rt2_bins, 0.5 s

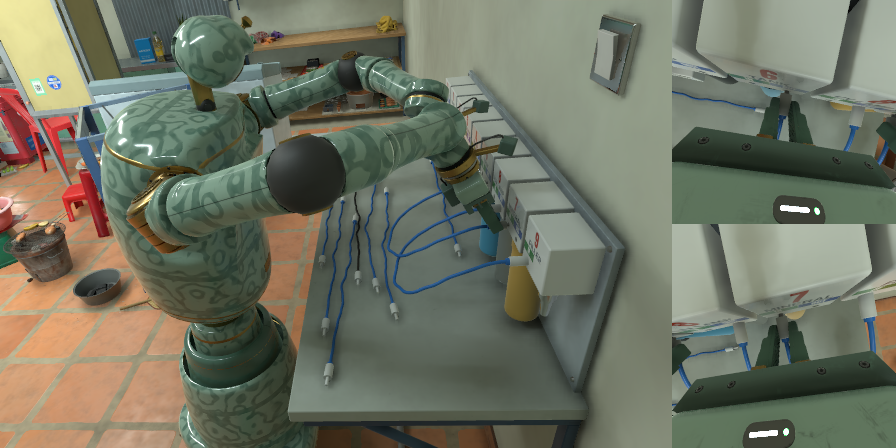R 641 -155 223, 50 -1 -87, -1 -100 1, 14. L 644 10 223, 50 0 -87, 0 -100 -1, 14. Base. Camera 440 -826 664, -11 84 -53, 99 6 -11

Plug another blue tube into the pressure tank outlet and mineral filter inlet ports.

0 141 128 126 128 124 129 255 141 127 127 129 124 128 255 128 128 128
